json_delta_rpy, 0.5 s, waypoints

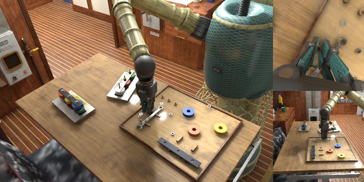R 650 -40 885, 0 0 -100, -39 92 0, 11. Camera 1128 587 1653, -43 -63 -64, -78 62 -9

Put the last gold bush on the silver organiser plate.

{"arm": {"position": {"x": 0.6, "y": -5.4, "z": 38.4}, "rotation": {"roll": 0.0, "pitch": 0.0, "yaw": 0.5}, "grip": 0.07}}
